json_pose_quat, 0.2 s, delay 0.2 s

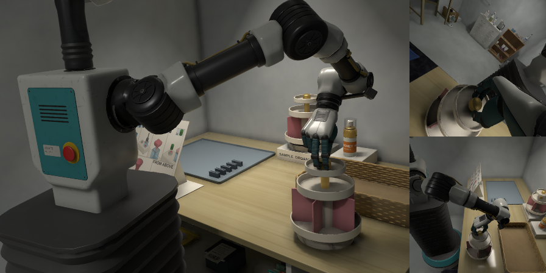R 344 -469 1020, 0 0 -100, -99 16 0, 23, tips 9 27 124, 26 65 125, 7 66 125, -11 43 56, -22 42 51. Base. Camera -636 -663 1399, 84 47 -28, 46 -88 -9
{"arm": {"position": [0.344, -0.469, 1.020], "rotation": [0.001, 0.647, -0.762, 0.000], "gripper": 0.023, "thumb": [0.009, 0.027, 0.124], "index": [0.026, 0.065, 0.125], "middle": [0.007, 0.066, 0.125], "ring": [-0.011, 0.043, 0.056], "little": [-0.022, 0.042, 0.051]}, "base": [0.000, 0.000, 0.000]}

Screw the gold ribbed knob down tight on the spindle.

{"arm": {"position": [0.344, -0.469, 1.065], "rotation": [0.000, 0.694, -0.720, -0.001], "gripper": 0.041, "thumb": [0.014, 0.019, 0.124], "index": [0.024, 0.074, 0.125], "middle": [0.007, 0.075, 0.125], "ring": [-0.010, 0.041, 0.062], "little": [-0.022, 0.040, 0.056]}}
